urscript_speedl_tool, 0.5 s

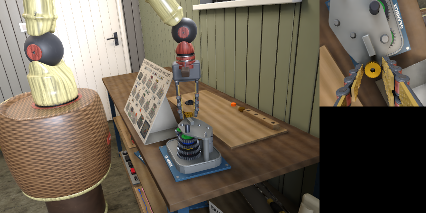R 69 348 829, -1 100 1, -100 -1 7, 36. Base. Camera 494, -4 36 93, 100 10 0

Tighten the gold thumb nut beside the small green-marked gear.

speedl(in_tool([0.000, 0.001, 0.000, 0.00, 0.00, -0.40]), a=5)
rq_move(208)
set_base([0.000, 0.000, 0.000])
